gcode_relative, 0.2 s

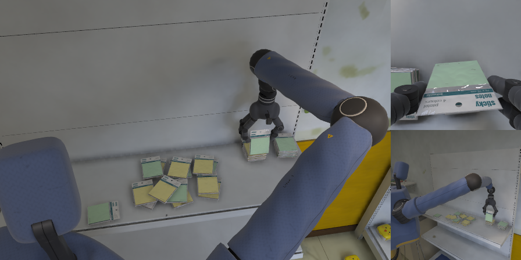R 887 -220 135, 0 0 -100, -34 94 0, 82, tips 0 -47 177, 15 49 178, -15 66 178. Base. Camera -138 -337 1082, 69 26 -67, 35 -94 -1

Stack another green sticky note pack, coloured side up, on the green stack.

G91 G1 X13.6 Y-20.4 Z-0.6 A0.1 B0.1 C-0.5 S78.9
